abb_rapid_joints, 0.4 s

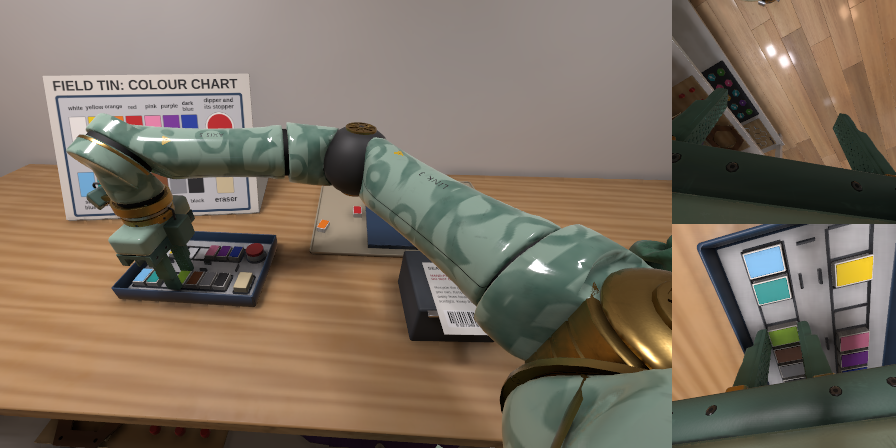R joints 111 22 -87 77 -127 115 -22, 624 -107 25, 0 1 -100, 64 -77 -1, 29. L joints 149 82 -102 144 163 -128 110, 338 308 105, -2 0 -100, 0 100 0, 110. Torso joints 145. Base. Head -46 37. Camera 222 -63 368, 55 -57 -61, -72 -69 0
T_ROB_R: MoveAbsJ [110.9,21.5,-86.8,77.0,-127.1,115.1,-22.4], vmax, fine, tool0;
T_ROB_R: g_MoveTo 28.7;
T_ROB_L: MoveAbsJ [149.3,82.0,-102.1,143.5,163.1,-128.2,109.9], vmax, fine, tool0;
T_ROB_L: g_MoveTo 110.0;
Set_torso [145.2];
Set_base [0.0,0.0,0.0];
Set_head [-46.3,37.5];

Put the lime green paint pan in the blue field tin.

T_ROB_R: MoveAbsJ [111.1,21.2,-87.2,76.4,-127.0,115.5,-22.8], vmax, fine, tool0;
T_ROB_R: g_MoveTo 43.7;
T_ROB_L: MoveAbsJ [149.2,82.0,-102.1,143.6,163.0,-128.2,109.9], vmax, fine, tool0;
